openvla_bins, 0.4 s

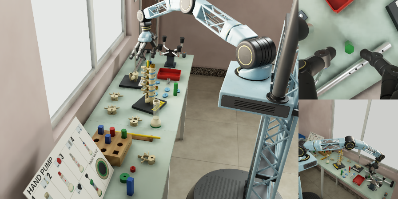R -6 -298 2304, 8 94 34, -78 27 -57, 49, tips 0 -37 176, 30 124 157, 0 35 178, -30 125 157. Camera 1815, 2 -86 -51

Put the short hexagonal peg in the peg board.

126 143 135 128 126 127 48 128 138 128 128 128 128 128 119 128 128 128 128
